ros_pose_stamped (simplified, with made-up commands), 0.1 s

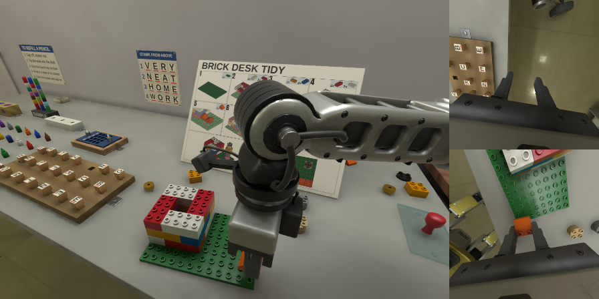R 307 -44 58, 0 -1 -100, 94 -34 0, 30. L 340 380 122, 0 0 -100, -87 50 0, 44. Base. Head 0 30. Camera 131 0 336, 87 0 -50, 0 -100 0
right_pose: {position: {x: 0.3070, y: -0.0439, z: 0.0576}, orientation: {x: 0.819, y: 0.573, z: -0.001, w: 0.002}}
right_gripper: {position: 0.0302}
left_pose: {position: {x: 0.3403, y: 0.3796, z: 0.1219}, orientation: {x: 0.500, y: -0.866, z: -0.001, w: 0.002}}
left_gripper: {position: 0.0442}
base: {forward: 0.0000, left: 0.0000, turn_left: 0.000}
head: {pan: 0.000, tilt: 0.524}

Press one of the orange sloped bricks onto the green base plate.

right_pose: {position: {x: 0.3074, y: -0.0362, z: 0.0422}, orientation: {x: 0.787, y: 0.617, z: 0.001, w: 0.000}}
right_gripper: {position: 0.0000}
left_pose: {position: {x: 0.3401, y: 0.3798, z: 0.1220}, orientation: {x: 0.500, y: -0.866, z: -0.001, w: 0.002}}
head: {pan: -0.002, tilt: 0.523}
